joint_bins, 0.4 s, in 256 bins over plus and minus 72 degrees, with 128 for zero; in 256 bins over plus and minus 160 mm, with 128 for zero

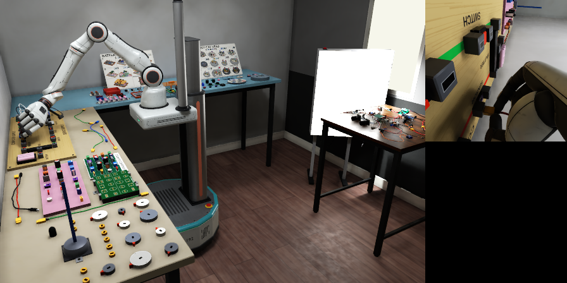R joints 11 40 104 -61 -64 -10, 770 69 903, 84 13 -53, -11 99 8, 0, tips 24 53 154, 26 80 155, 9 64 89, -15 61 79, -31 60 72. Torso joints 529. Base. Camera 618 1889 1516, -41 -83 -39, -89 45 -2

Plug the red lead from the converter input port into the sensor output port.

128 126 128 127 128 129 5 127 111 135 125 144 135 128 127 136 129 124 139 129 126 135 128 128 128 128
